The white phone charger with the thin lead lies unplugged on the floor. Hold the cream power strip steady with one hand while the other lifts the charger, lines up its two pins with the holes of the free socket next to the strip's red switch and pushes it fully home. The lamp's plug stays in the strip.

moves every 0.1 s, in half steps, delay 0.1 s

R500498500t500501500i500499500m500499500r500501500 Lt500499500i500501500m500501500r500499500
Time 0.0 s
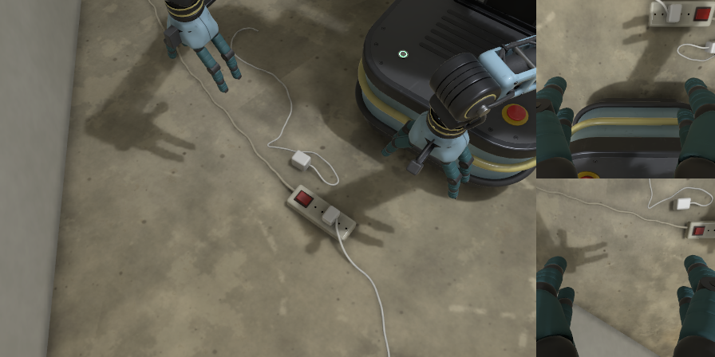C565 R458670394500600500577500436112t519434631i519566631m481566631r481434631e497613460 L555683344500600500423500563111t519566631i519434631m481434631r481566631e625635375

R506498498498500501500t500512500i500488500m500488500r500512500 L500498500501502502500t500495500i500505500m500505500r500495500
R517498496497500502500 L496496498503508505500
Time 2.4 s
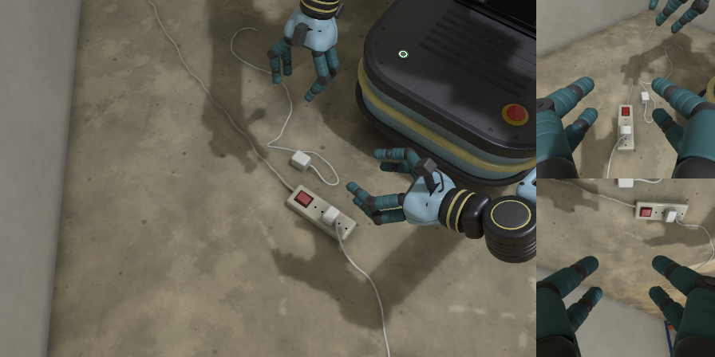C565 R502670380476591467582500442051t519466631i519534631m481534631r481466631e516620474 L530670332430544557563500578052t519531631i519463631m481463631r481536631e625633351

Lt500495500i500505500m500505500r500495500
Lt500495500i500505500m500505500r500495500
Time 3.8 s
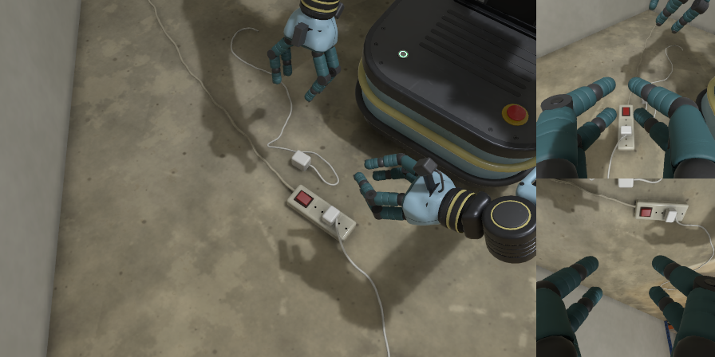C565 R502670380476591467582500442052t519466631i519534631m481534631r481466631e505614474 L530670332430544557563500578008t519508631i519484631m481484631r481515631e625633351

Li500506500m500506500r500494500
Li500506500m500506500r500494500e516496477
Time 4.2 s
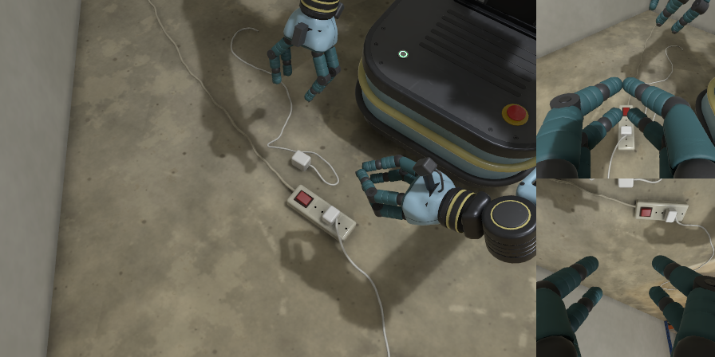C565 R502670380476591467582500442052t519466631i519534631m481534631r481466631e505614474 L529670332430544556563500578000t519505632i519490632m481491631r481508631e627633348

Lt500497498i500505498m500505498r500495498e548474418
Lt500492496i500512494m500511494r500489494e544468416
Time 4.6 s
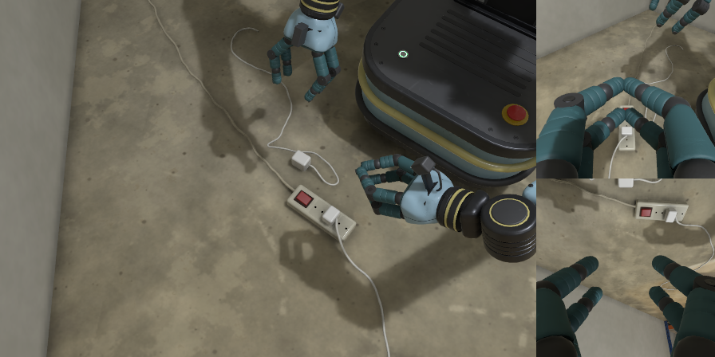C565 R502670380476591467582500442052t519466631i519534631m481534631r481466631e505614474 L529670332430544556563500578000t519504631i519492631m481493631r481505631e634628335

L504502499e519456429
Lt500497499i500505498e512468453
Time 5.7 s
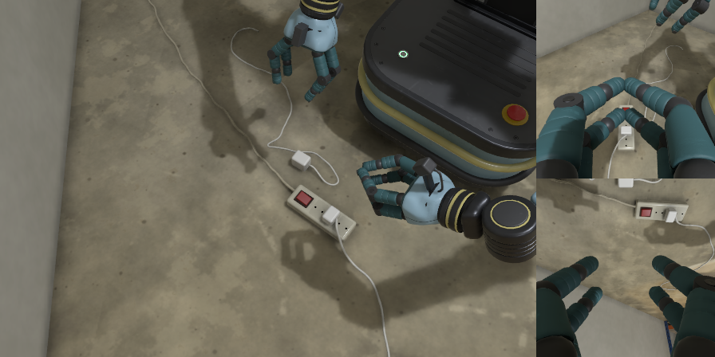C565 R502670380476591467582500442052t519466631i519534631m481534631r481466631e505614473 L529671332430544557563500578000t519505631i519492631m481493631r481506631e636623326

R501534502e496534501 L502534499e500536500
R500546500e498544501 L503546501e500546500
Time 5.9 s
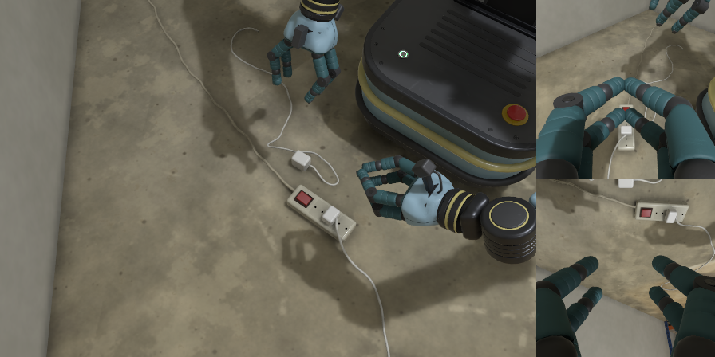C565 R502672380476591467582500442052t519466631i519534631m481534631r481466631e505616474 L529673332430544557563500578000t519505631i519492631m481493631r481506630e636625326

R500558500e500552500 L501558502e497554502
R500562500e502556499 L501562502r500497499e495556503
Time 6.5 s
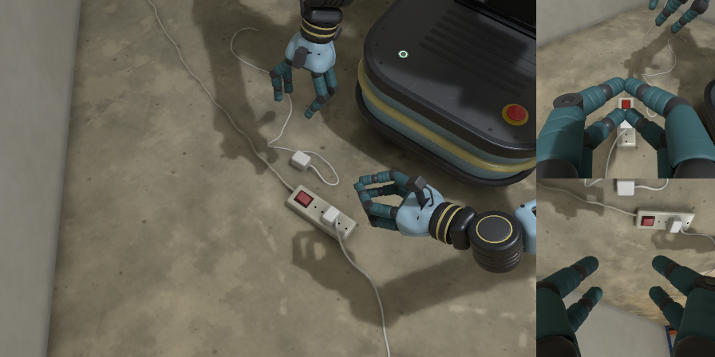C565 R502685380476591467582500442052t519466631i519534631m481534631r481466631e505629473 L530686332430544557563500578000t519505631i519492631m481493631r481506631e636638326

R500554500e500554500 L500552500e500556500
R500552500e500554500 L500552500i500503498e500554500
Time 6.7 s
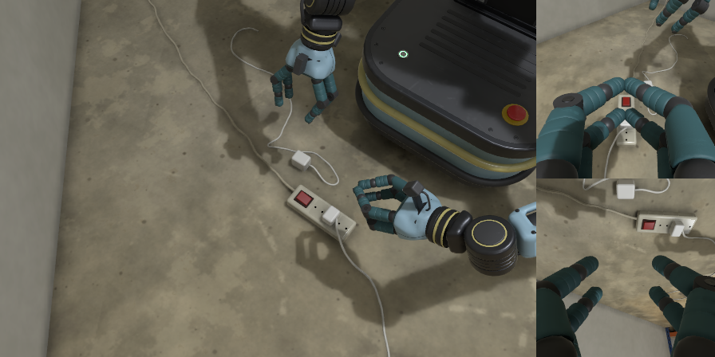C565 R502690380476591467582500442052t519466631i519534631m481534631r481466631e505633473 L530691332430544557563500578000t519505631i519492631m481493631r481506631e635642326

R500554500e500554500 L500554500e499554498
R500552500e500554500 L500554500e499554498
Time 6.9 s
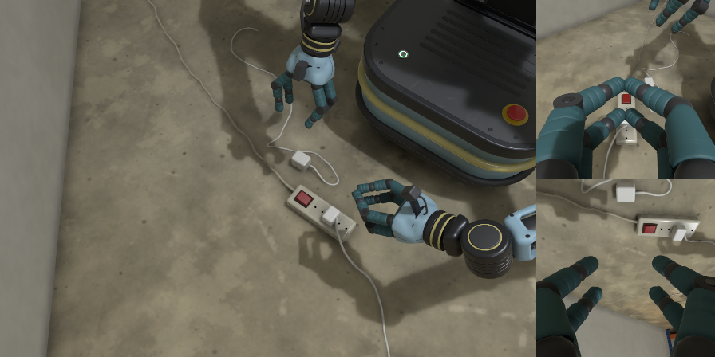C565 R502694380476591467582500442052t519466631i519534631m481534631r481466631e505637473 L529695332430544557563500578000t519505631i519492631m481493631r481506631e635647326

R500552500e500554500 L502552499e500554500
R500550500e500554500 L502550499e500554500
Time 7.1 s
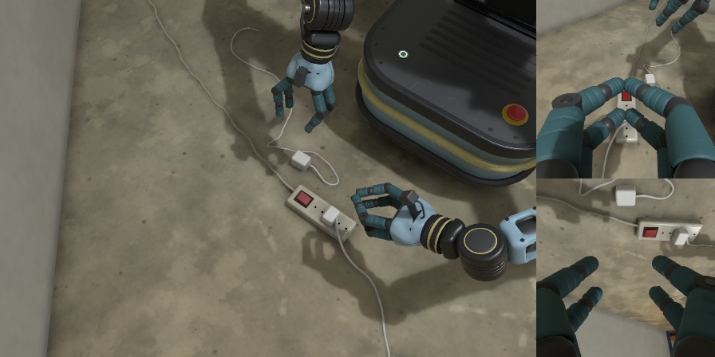C565 R502699380476591467582500442052t519466631i519534631m481534631r481466631e505642473 L529699332430544557563500578000t519505631i519492630m481493631r481506631e635651326

R500552500e500554500 L501552502e500554500
R501552502e500554500 L501552502e500554500
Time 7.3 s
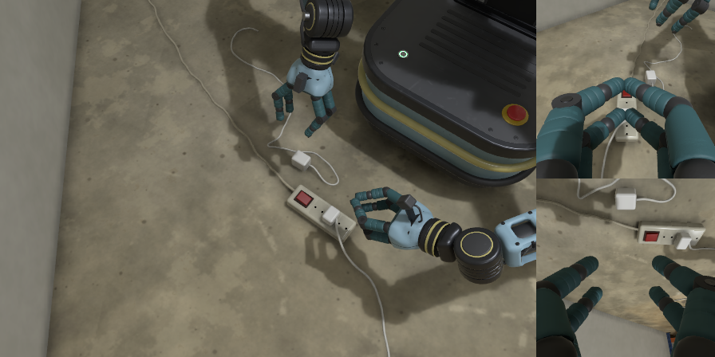C565 R502703380476591467582500442052t519466631i519534631m481534631r481466631e505646473 L530704332430544557563500578000t519505631i519492630m481493631r481506631e635655326

R501554502e501554502 L500554500m500504498r500496498e500554500
R500552500e500554500 L500552500e500554500
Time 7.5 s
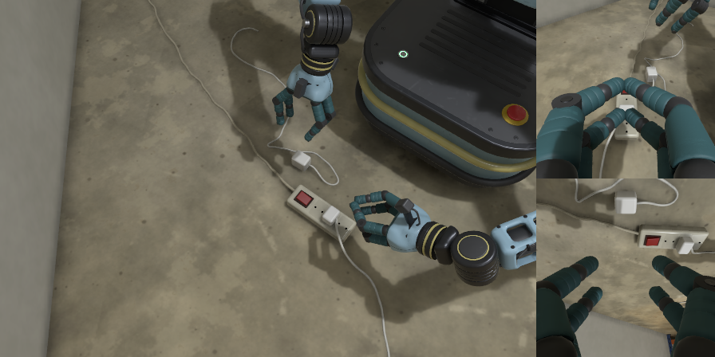C565 R502707380476591467582500442052t519466631i519534631m481534631r481466631e505650473 L530708332430544557563500578000t519505631i519492630m481493631r481506631e636659326

R500552500e500554500 L500552500e499554498
R500554500e500554500 L500554500e500554500
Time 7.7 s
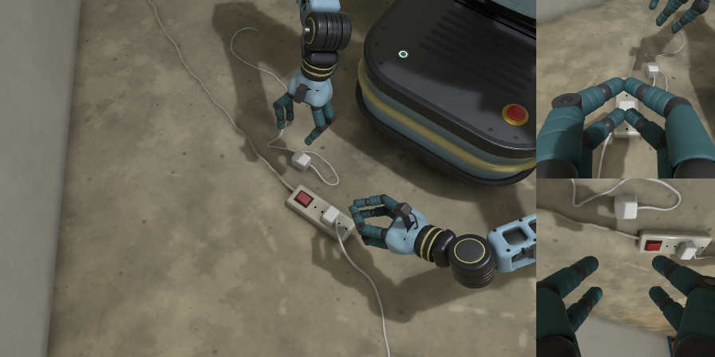C565 R502711380476591467582500442052t519466631i519534631m481534631r481466631e505655473 L530712332430544557563500578000t519505630i519492630m481493630r481506630e635664326

R500552500e500554500 L500552500e500554500
R500554500e500554500 L500554500e500554500
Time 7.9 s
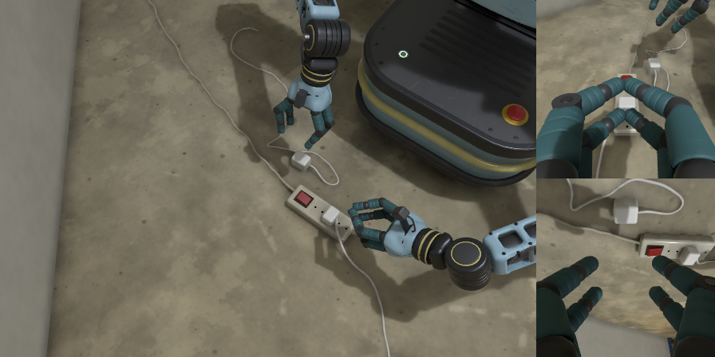C565 R502716380476591467582500442052t519466631i519534631m481534631r481466631e505659473 L530717332430544557563500578000t519505630i519492630m481493630r481506630e635668326

R500552500e500554500 L500552500e500554500
R502552499e500554500 L500552500r500497499e500554500
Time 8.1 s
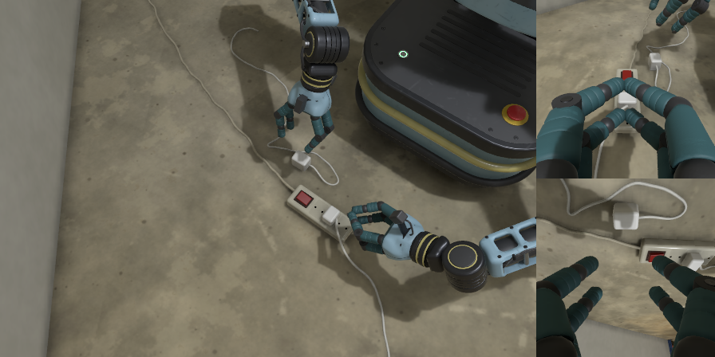C565 R502720380476591467582500442052t519466631i519534631m481534631r481466631e505663473 L530721332430544557563500578000t519505630i519492630m481493630r481506630e635672326

R502548499e498552501 L500548500e502554499
R500540500e497552502 L500542500m500503499e505552497
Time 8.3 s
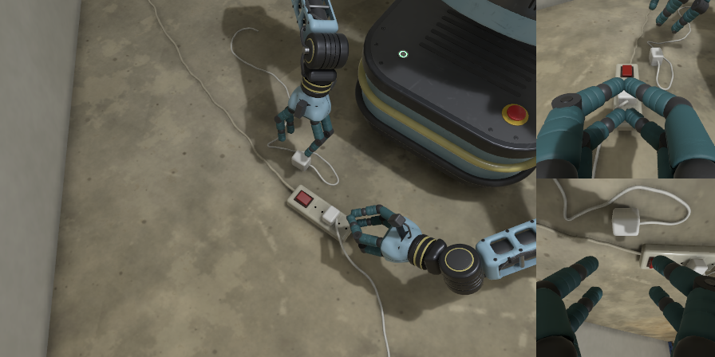C565 R502723380476591467582500442052t519466631i519534631m481534631r481466631e505665473 L529724332430544557563500578000t519505630i519492630m481493630r481506630e635674326

R500530500e497540502 L500530500e505542497
R500518500e498526501 L500518500e503526498
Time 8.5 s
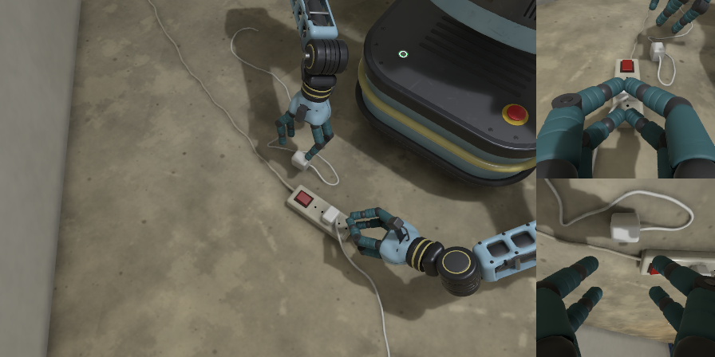C565 R502727380476591467582500442052t519466631i519534631m481534631r481466631e505671473 L529728332430544556563500578000t519505630i519492630m481493630r481506631e636680326

Le502512499
hold
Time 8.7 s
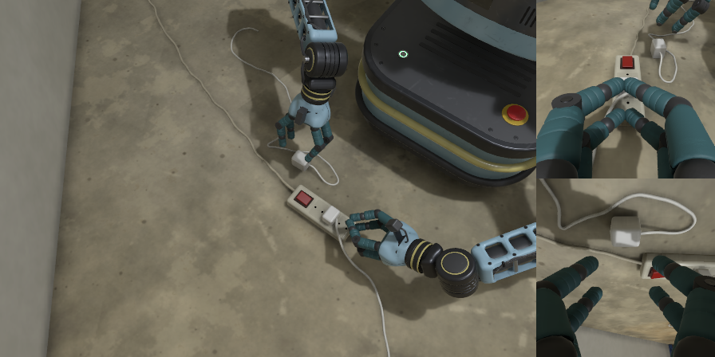C565 R502729380476591467582500442052t519466631i519534631m481534631r481466631e504673473 L529730332430544556563500578000t519505630i519492630m481493630r481506631e636682326

hold
L501500502
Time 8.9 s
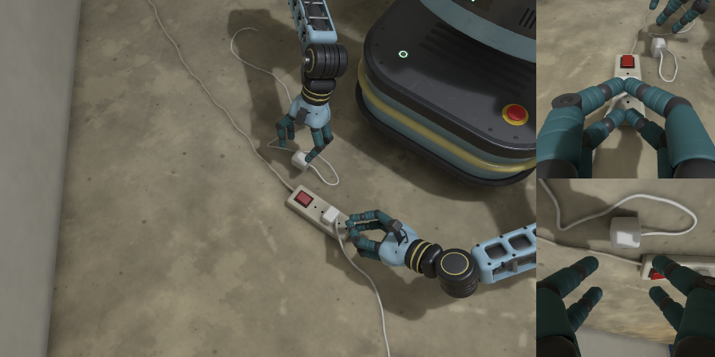C565 R502729380476591467582500442052t519466631i519534631m481534631r481466631e504673473 L529730332430544556563500578000t519505630i519492630m481493630r481506631e636682326

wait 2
R501508502t500502500i500498500m500498500r500502500 L497506502
R501520502498502501500t500506500i500491499m500491499r500509499 L491512508
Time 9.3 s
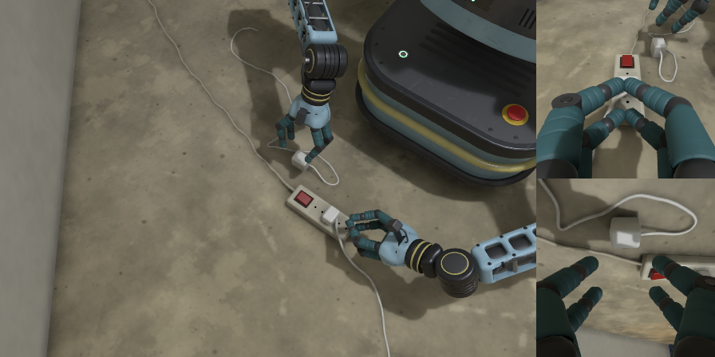C565 R502729380476591467582500442051t519466631i519534631m481534631r481466631e505673473 L530730332430544557563500578000t519505630i519492630m481493630r481506631e636682326

R502536499t500501500i500499500m500499500r500501500 L483522514
R501548497 L479532519
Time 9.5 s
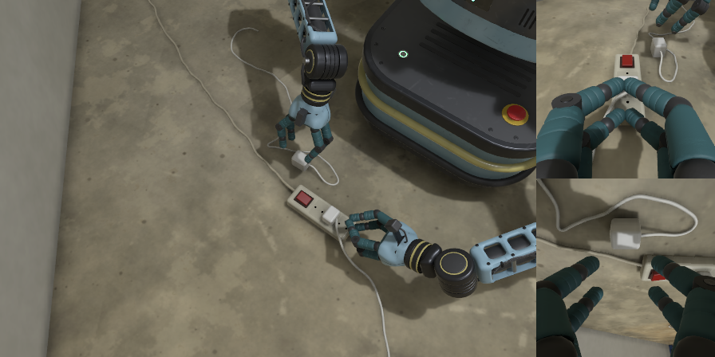C565 R502731380476591467581500442044t519469631i519530631m481530631r481470631e505674473 L529731333430544557563500578000t519505630i519492630m481493630r481506631e635683327

R497552492499502498500t500498500i500503500m500503500r500497500 L478536517
R493550490 L481536515
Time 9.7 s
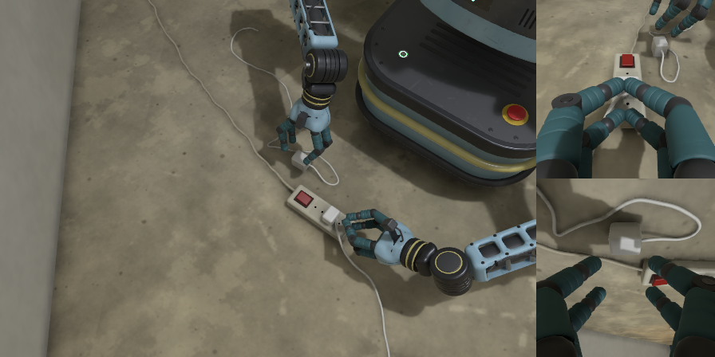C565 R502735380476591467581500441047t519468631i519531631m481531631r481469631e507675473 L527734334430544557563500578000t519505630i519492630m481493630r481506631e632683328

R492542488 L488532511m500504498
R493532490 L495528506
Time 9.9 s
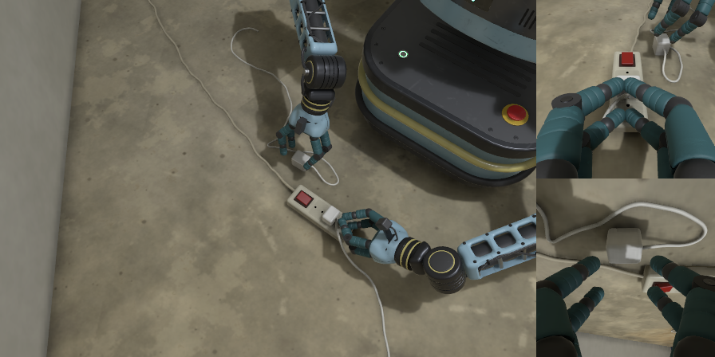C565 R502739379476591467581500441048t519468631i519532631m481532631r481468631e507676472 L525737335430544557563500578000t519505630i519492630m481493630r481506631e630684329

R495518493 L498520504
L498514501
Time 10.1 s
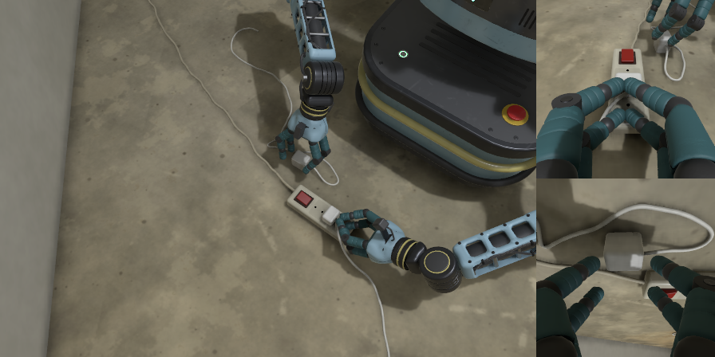C565 R501741378476591467581500441048t519468631i519532631m481532631r481468631e508677471 L525739336430544557563500578000t519505630i519492630m481493630r481506631e629685330

R499502498 L498508501
hold
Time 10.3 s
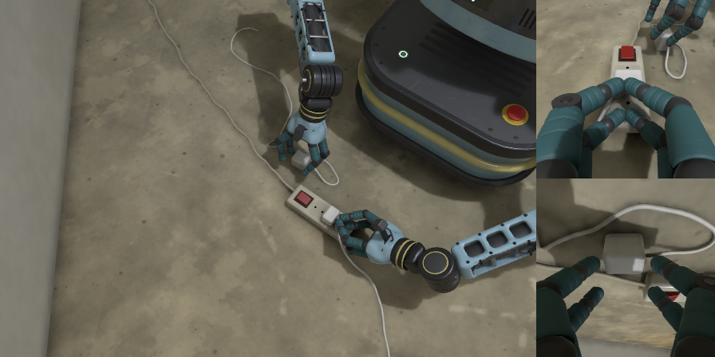C565 R501742378476591467581499441048t519468631i519532631m481532631r481468631e508677471 L525740336430544557563500578000t519505630i519492630m481493630r481506631e628685330

hold
Lm500503499
R500500500t500512500i500488500m500488500r500512500 L500504500500500500500
hold
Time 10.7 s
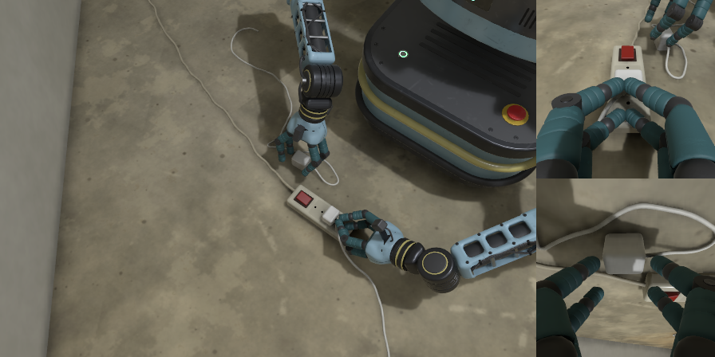C565 R501742378476591467581499441048t519468631i519532631m481532631r481468631e508677471 L525740336430544557563500578000t519505630i519492630m481493630r481506630e628685330

Rt500512500i500488500m500488500r500512500
Rt500506498i500489497m500492498r500508498
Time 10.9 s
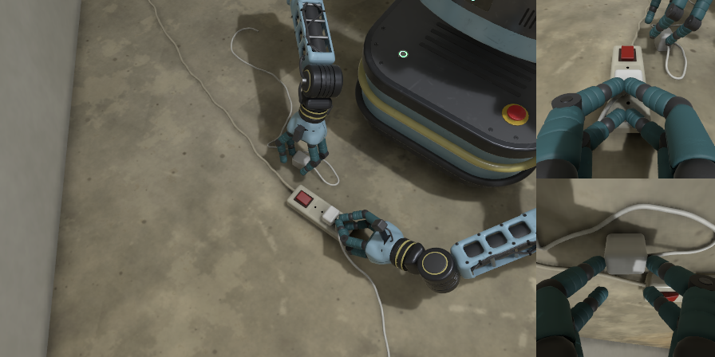C565 R501742378476591467581499441036t519475632i519527632m481523631r481477631e508677471 L525740336430544557563500578000t519505630i519492630m481493630r481506630e628685330

Rt500522491i500465485m500471486r500529486
Rt500536481i500449467m500457470r500543470
